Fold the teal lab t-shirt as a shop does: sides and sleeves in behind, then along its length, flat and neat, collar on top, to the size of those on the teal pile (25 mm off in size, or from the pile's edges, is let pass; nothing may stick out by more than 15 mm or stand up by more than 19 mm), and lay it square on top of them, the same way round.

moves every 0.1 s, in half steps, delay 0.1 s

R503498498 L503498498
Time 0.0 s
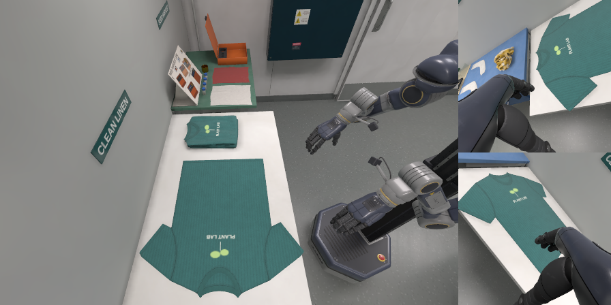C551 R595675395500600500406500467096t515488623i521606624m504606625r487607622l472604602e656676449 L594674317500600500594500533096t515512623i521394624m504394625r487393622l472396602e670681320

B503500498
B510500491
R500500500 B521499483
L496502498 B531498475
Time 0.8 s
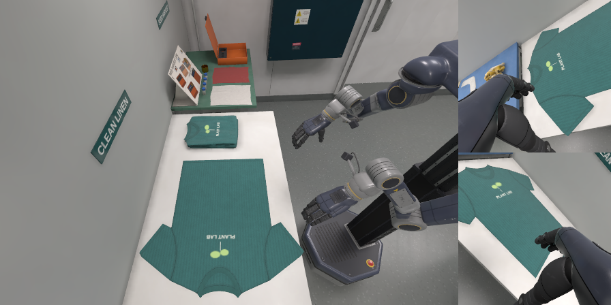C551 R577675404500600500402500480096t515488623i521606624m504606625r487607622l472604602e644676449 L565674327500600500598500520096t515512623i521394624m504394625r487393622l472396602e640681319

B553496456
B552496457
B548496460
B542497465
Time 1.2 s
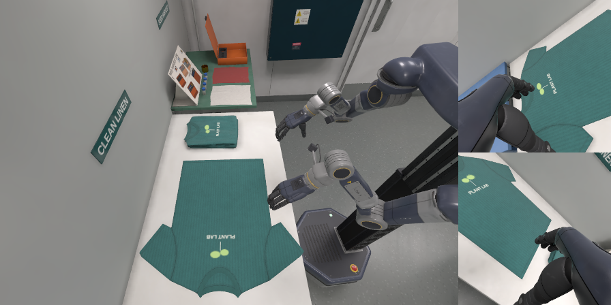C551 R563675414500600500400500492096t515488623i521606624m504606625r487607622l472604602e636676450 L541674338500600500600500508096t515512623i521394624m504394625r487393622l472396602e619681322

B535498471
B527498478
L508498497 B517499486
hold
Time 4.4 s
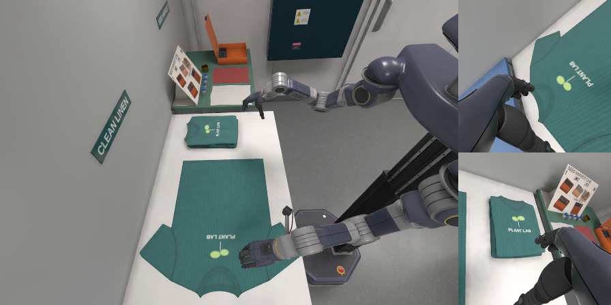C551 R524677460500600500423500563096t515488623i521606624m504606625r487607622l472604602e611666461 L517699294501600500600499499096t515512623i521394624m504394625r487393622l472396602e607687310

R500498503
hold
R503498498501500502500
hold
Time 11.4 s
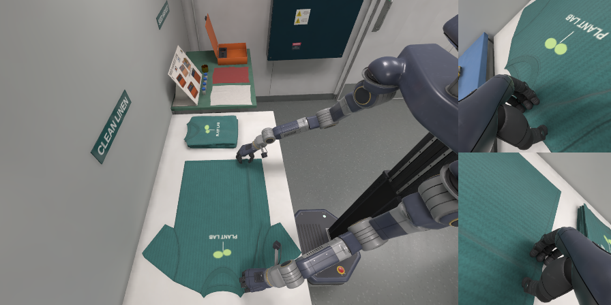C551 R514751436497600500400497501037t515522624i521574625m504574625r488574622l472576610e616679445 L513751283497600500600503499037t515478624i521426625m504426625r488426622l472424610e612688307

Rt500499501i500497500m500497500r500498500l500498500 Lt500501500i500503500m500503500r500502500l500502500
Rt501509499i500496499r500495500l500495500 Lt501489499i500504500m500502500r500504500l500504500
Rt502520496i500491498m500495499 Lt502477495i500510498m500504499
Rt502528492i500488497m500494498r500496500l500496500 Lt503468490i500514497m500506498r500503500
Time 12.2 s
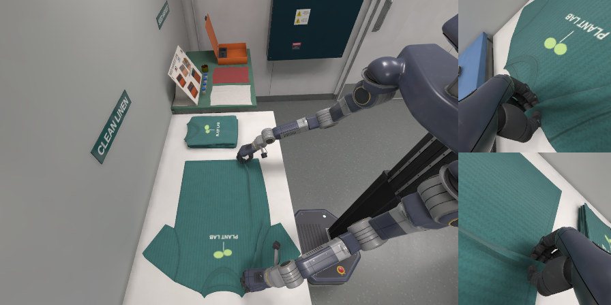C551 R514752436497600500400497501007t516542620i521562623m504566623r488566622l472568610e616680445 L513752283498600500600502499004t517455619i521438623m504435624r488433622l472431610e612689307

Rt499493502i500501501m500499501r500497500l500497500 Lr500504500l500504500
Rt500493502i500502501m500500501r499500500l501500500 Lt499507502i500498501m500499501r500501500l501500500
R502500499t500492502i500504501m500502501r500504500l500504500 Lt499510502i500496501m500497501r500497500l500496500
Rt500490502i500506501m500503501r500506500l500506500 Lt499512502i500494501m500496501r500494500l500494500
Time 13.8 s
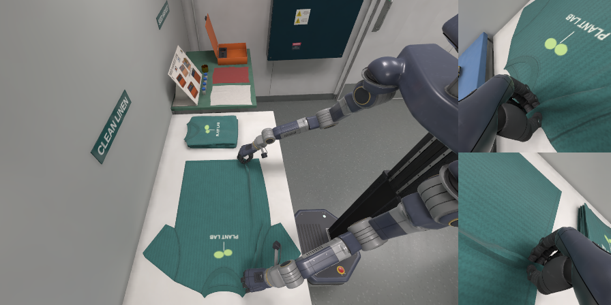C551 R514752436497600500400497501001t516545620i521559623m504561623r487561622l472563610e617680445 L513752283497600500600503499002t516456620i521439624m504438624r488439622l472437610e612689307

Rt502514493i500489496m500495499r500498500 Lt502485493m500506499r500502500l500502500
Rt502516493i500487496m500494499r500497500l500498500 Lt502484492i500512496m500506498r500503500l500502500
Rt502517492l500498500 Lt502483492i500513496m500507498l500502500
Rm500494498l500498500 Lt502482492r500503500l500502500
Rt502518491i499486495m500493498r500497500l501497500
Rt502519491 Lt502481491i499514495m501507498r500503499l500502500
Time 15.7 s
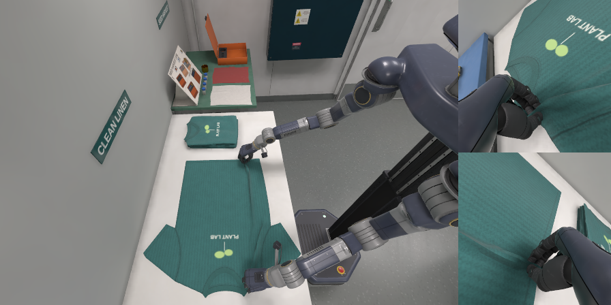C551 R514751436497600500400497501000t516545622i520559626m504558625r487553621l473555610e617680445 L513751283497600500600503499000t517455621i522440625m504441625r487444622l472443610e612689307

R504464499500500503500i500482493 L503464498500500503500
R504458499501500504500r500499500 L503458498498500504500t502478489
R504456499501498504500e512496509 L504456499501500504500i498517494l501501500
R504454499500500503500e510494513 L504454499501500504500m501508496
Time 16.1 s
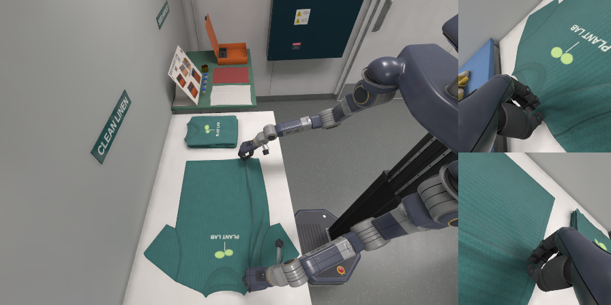C551 R515743435494600500400494501000t516545622i520559626m504557625r487553621l473554610e620680445 L513743283494600500600506499000t517455622i522440625m504441625r487445622l472444610e615689307

R503450500501500504500 L503452498501500504500m501509496
R503450500499500506500 L503452498501500504500r500501499
R503450500499500506500 L503452498501500504500
R504452499 L503452498499500506500r500501500
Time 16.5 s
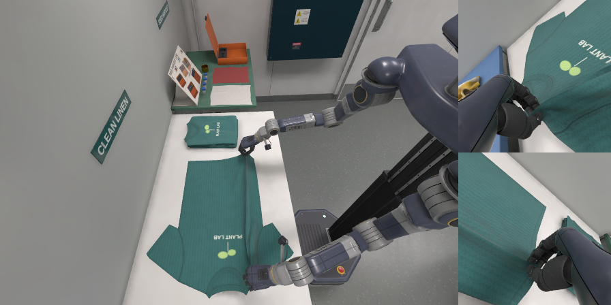C551 R515733436491600500400491501000t516545622i520559626m504557625r487552621l473554610e623680446 L514733283491600500600509499000t516456622i520440625m505442625r487446622l473444610e617689307

R504452499500500503500 L503452498
R503456500501500504500 L504456499500500503500
R503460500501500504500 L503458500501500504500
R503464500500500503500 L502464499
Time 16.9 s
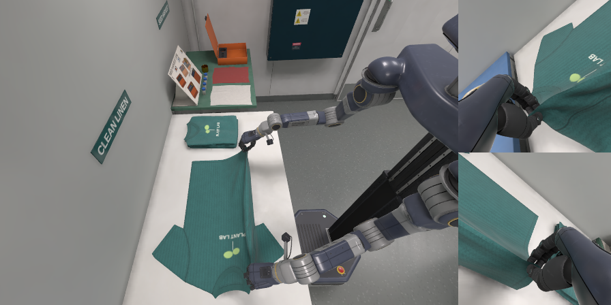C551 R515723436488599500401488501000t516545622i520559626m504557625r487552621l473554610e625679447 L514723283488599500599512499000t516456622i520440626m505442625r487447622l473444610e617689306

R506468501500500503500 L503470498500500503500
R504478499 L503478498
R503490498
R502496499
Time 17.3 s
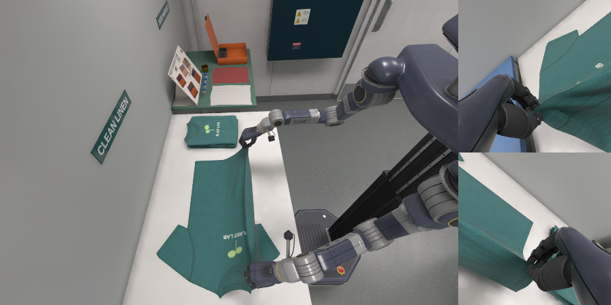C551 R515717436486599500401486501000t516545622i520559626m504557625r487552621l473554610e625679448 L514717283486599500599514499000t516456622i520440626m505442625r487447622l473444610e617689306

hold
hold
hold
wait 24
R503488500500500503500e500494507 L504486499501500502500
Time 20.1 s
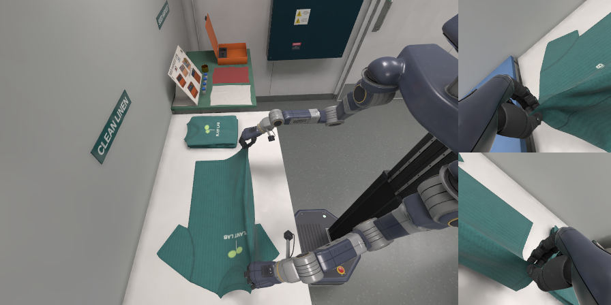C551 R515717436486599500401486501000t516545622i520559626m504557625r487552621l473554610e625679448 L514717283486599500599514499000t516456622i520440626m505442625r487447622l473444610e617689306

R506476501 L504474499501500504500
R507466502501500504500 L506468498
R507462502501500504500 L508464497501500504500
R508458501501500504500 L506458495499500506500
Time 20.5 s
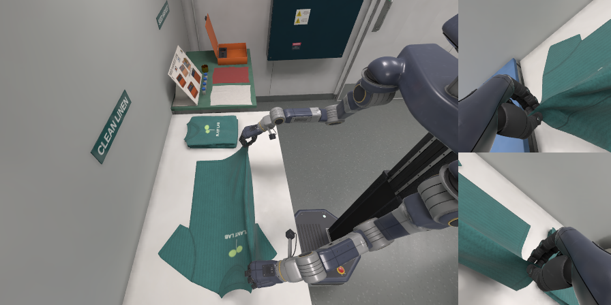C551 R516713436484599500401484501000t516545622i520559626m504557625r487552621l473554610e626678449 L514713283485599500599515499000t516455622i520440626m505442625r487447622l473444610e617689306

R507456500499500506500 L508458497499500506500
R507454502499500506500 L508454497500500507500
R508450504500500507500 L508452497502500506500
R510448503500500507500 L508450497501500504500
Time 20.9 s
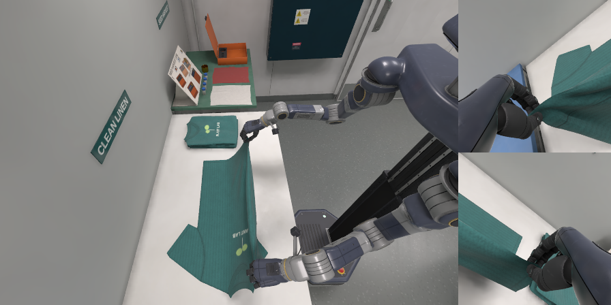C551 R517704436480598500402480501000t516545622i520559626m504557625r487552621l473554610e627677450 L515704282480598500598520499000t516455622i520440626m505441625r487447622l473444610e617689306

R508450501499500506500e501488517 L509450496499498506500e485498507
R508450501499500506500 L509450496500498507500
R508450501500500507500 L508450497500500507500
R508452501 L508452497499500506500
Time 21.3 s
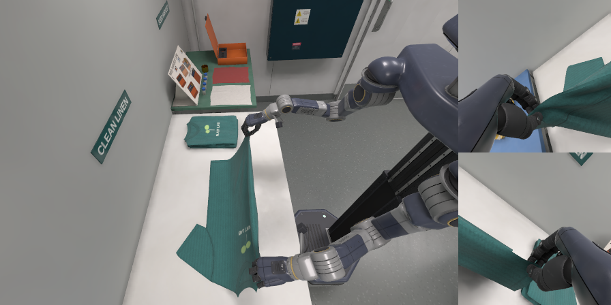C551 R518692437475597500403475501000t516545622i520559626m504557625r487552621l473554610e628675452 L517693282475597500597525500000t516455622i520440626m505441625r487447622l473444610e615689307

R507456502501500504500 L508454497499500506500
R507458502499500506500 L506458495501500504500
R508462501499500506500 L506462495501500504500
R506466501501500504500 L508468497501500504500
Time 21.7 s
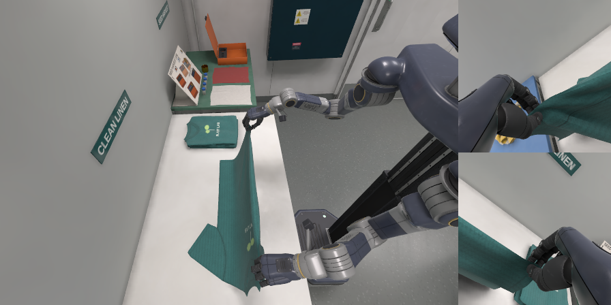C551 R519683437472596500404472501000t516545622i520559626m504557625r487552621l473554610e628674455 L518683281471596500596529500000t516455622i520440626m505441625r487447622l473444610e611688307

R506472501 L506474498
R504484499500500503500 L503484498500500503500
hold
L503500498500500500500
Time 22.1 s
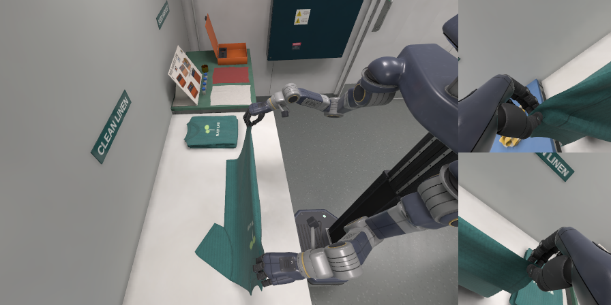C551 R520677438469595500405469501000t516545622i520559626m504557625r487552621l473554610e627673456 L518677281469595500595531499000t516455622i520440626m505441625r487447622l473444610e608688307

hold
hold
hold
hold
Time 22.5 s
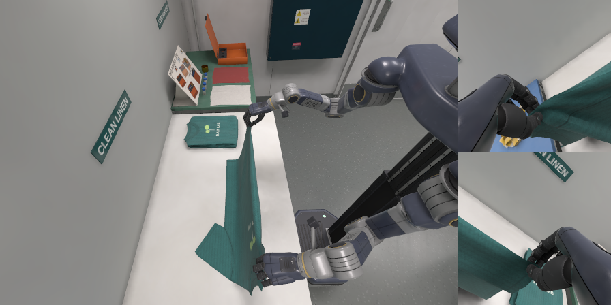C551 R520677438469595500405469501000t516545622i520559626m504557625r487552621l473554610e628673456 L518677281469595500595531499000t516455622i520440626m505441625r487447622l473444610e608688307

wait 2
R507486500e502492509 L506488498500500503500
R510476500500500503500e503490510 L510476500
R513470500501500504500e503494508 L514470499501500504500
R514466499502500506500t503522489e503496508 L513466498499500506500i500518493
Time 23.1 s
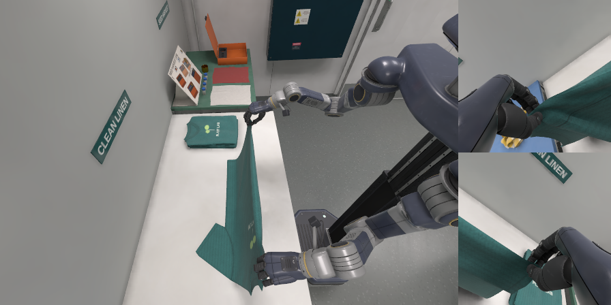C551 R520675438468595500405468501000t516545622i520559626m504557625r487552621l473554610e628672457 L519675281468595500595532499000t516455622i520440626m505441625r487447622l473444610e608687307

R516462498500500507500 L515462496499500506500
R516460501499500506500 L516460498500500507500
R516456501499500506500 L517458499500500507500
R519454498500500507500 L519454498500500507500
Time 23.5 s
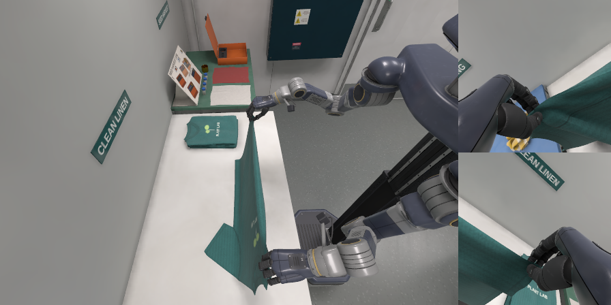C551 R523666438463593500407463501000t516545622i520559626m504558625r487552621l473554610e629670459 L522666281463593500593537499000t516455622i519440626m505441625r487447622l473444610e604687307

R520452500502500509500 L519452498500500507500
R520452500500500507500 L519452495500500507500
R519450498499500508500e502482519 L520452497500500507500
R519450498499500508500 L519450498500500507500
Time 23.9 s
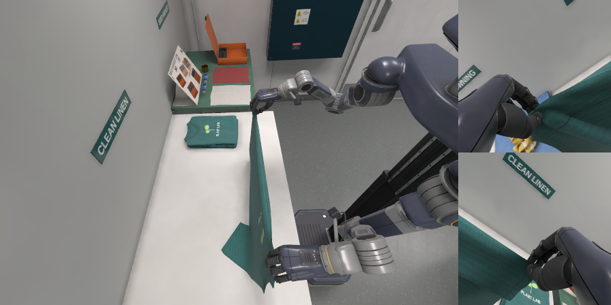C551 R527657438459591501409459501000t516545622i520559626m504558625r487552621l473554610e629669460 L525657281458591500591542499000t516455622i519440626m505441625r487447622l473444610e600685306

R520450500500500507500 L519450498500500507500
R520448500500500507500 L519450498500500507500
R519448498499500508500 L519450498500500507500
R519452498500500507500 L520450497500500507500e455474497
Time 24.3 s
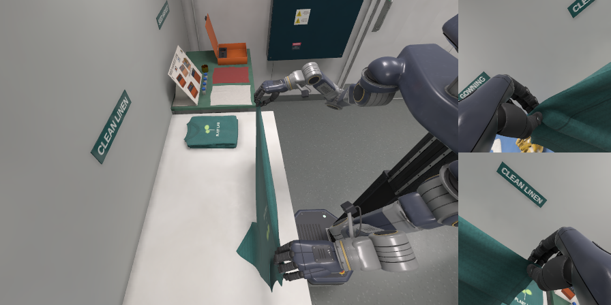C551 R530646438453588500412453501000t516545622i520559626m504558625r487552621l473554610e629665464 L529646281453588500588547499000t516455622i519440626m505441625r487447622l473444610e592682305

R519454498500500507500t503522489 L520452497500500507500
R518454501500500507500 L519454498500500507500
R518456501500500507500 L516458498500500507500
R517458499500500507500l500499500e501478517 L516460498500500507500
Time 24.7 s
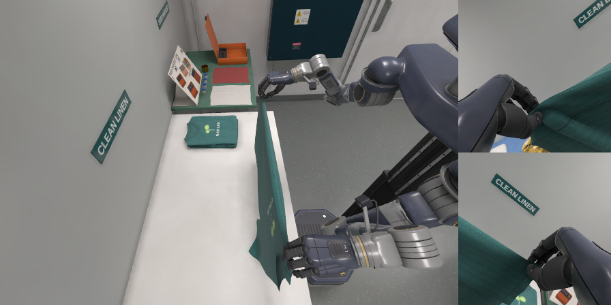C551 R534635438448586501414448501000t516545622i520559626m503558625r487552621l473554610e629660468 L532635281448586500586552499000t516455622i519440626m505441625r487447622l473444610e583676303

R514462499500500507500e502478516 L516462498499500506500
R514464499499500506500 L515464496499500506500
R513468498499500506500 L513468498501500504500e481482472
R512476499 L512476499501500504500e497494460
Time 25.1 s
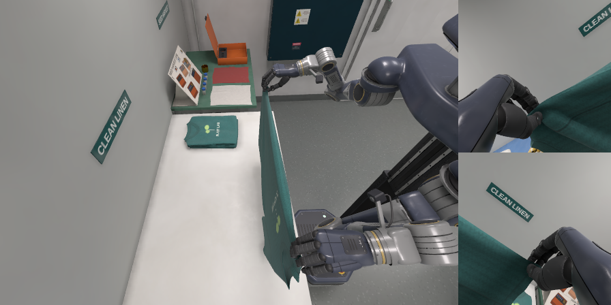C551 R537626438444583500417444501000t516545622i520559626m503558625r487552621l473553610e629655472 L535626281444583500583556499000t516455622i519440626m505441625r487447622l473444610e574669298

R507486500 L508486497e503500470
R504494499
hold
hold
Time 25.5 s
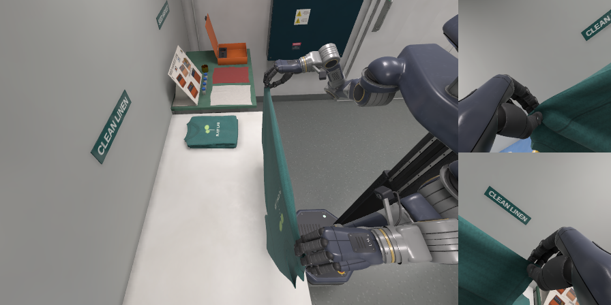C551 R537624438443582500418443501000t516545622i520559626m503558625r487552621l473553610e629654472 L536623281443582500582557499000t516455622i519440626m505441625r487447622l473444610e574669295

hold
hold
hold
hold
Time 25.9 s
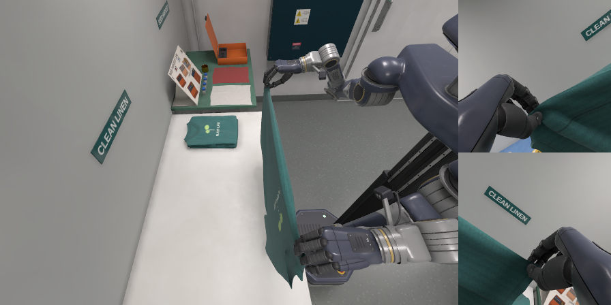C551 R537624438443582500418443501000t516545622i520559626m503558625r487552621l473553610e629654472 L536624281443582500582557499000t516455622i519440626m505441625r487447622l473444610e575669295

hold
R494506499 L494508499
R487514500 L486516498500500497500
R482518499500500497500 L482518499499500496500
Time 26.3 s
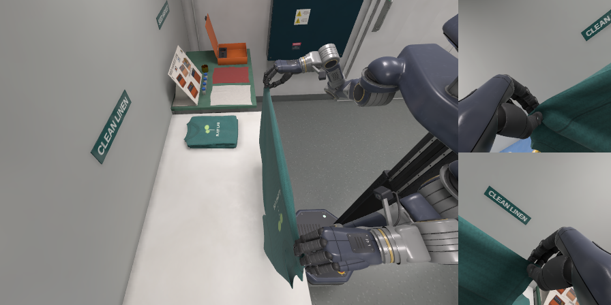C551 R537624438443582500418443501000t516545622i520559626m503558625r487552621l473553610e629654472 L535624281442582500582558499000t516455622i519440626m505441625r487447622l473444610e575670295

R479518499501500494500 L479518499499500496500
R477518500 L479520499
R477518500500500497500 L478520497500500497500
R474518499501500494500 L476518498501500494500
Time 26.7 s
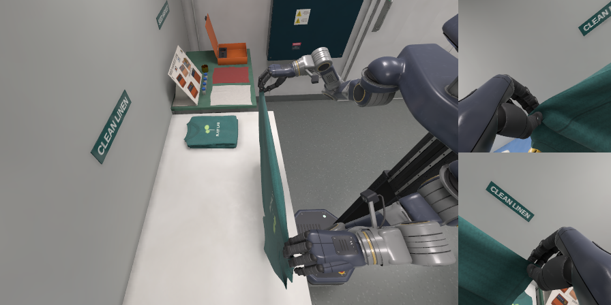C551 R532629438445584500416445501000t516545622i520559626m503558625r487552621l473553610e626656471 L530629281445584500584555499000t516455622i519440626m505441625r487447622l473444610e579673297

R472518499501500494500 L473520501501500494500
R472520499499500496500 L469522499499500496500
R472522499499500496500e482496499 L470520497499500496500
R470522500501500494500e480492503 L470520497501500494500
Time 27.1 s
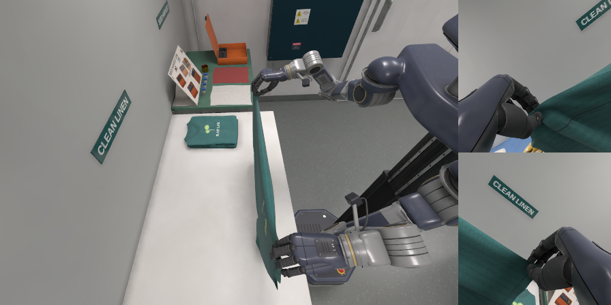C551 R525633438449586500414449500000t516545622i520559626m503558625r487552621l473553610e621656471 L524634281449586501586551499000t516455622i519440626m505441625r487447622l473444610e581675299

R469522499501500494500e476494501 L469524499501500494500
R469524499501502494500 L469526499499500496500
R469526499501502494500 L469526499498498494500
R469526499500500493500 L469526499500498493500
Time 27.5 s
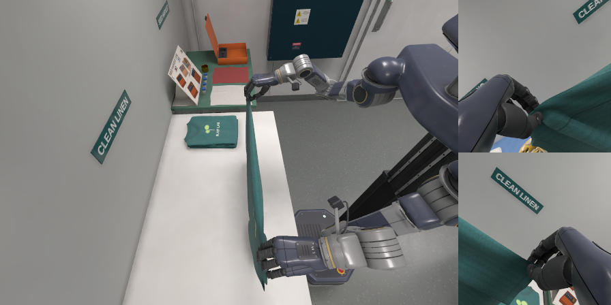C551 R518639438453588501412453501000t516545622i520559626m503558625r487552621l473553610e617655471 L516639281453588501588547499000t516455622i519440626m505441625r487447622l473444610e583676300

R468526501500500493500 L469528499501500494500
R470528500501500494500 L469528499501500494500
R469528499501500494500 L469528499500500493500
R469528499501500494500 L470528497500500493500
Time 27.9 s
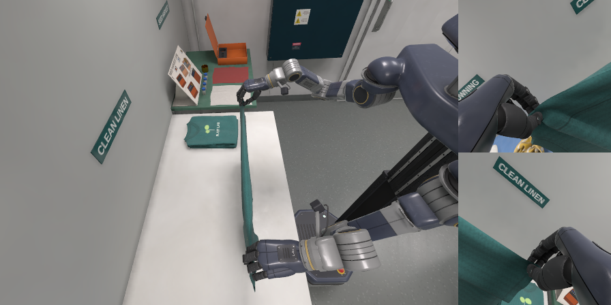C551 R509647438459591500409459501000t516545622i520559626m503558625r487552621l473553610e610655470 L508647281459591501591541499000t516455622i519440626m505441625r487447622l473444610e583677301

R469528499501500494500 L470528497501500494500
R470528500500500493500e478492497 L469528499501500494500
R470528500500500493500e475490497 L469528499499500496500
R469526499501500494500e476494495 L469528499499500496500
